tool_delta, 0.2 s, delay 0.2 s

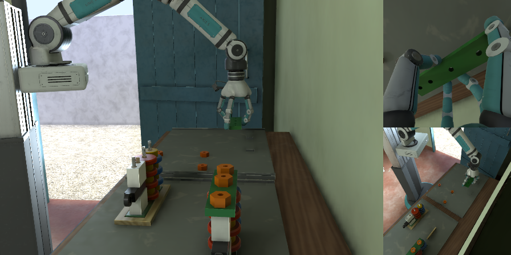R 155 261 1264, 1 100 0, 99 -1 -15, 42, tips 0 -29 146, 91 -29 145, 16 23 145, -16 24 145, -94 -30 143. Base. Camera 358, -1 22 98, 100 3 0

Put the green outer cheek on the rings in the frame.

R406468481500500500485t500511495i498500501m498491496r502492498l504501502 B500500500
